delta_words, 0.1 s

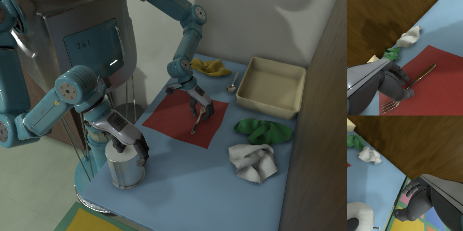R -112 550 424, 0 100 0, 87 0 -49, 49, tips 15 15 124, 21 79 125, 4 79 125. L 108 764 786, 0 100 0, -91 0 41, 23, tips 15 -28 125, 21 -65 125, 4 -65 125. Base. Camera 1582, 0 70 72, 100 0 0

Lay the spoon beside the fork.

R close 1t501500500i500500500m500500500 L up 7 open 1t500500500i500499500m500499500
